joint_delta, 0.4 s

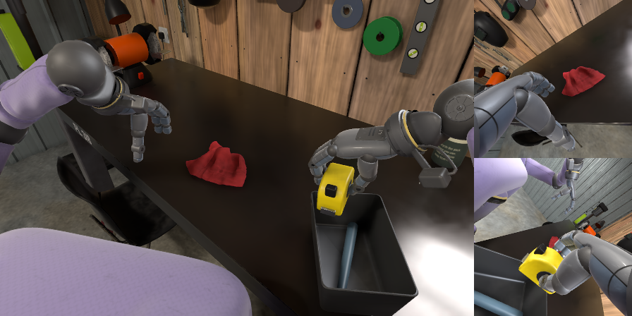R joints 132 78 -85 110 132 -77 -36, 451 -306 1056, 12 14 -98, 26 95 17, 37, tips 17 14 106, 26 66 106, 7 67 106. L joints 122 17 -62 110 78 -116 85, 475 48 1080, 0 0 -100, -100 0 0, 83, tips 17 11 104, 26 -92 107, 7 -92 107. Torso joints 180. Camera 59 -247 1382, 77 22 -59, 25 -97 -4

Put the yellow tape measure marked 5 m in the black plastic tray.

R499582541508586363400485t502526493i500483495m500491498 L500501500500500500499500
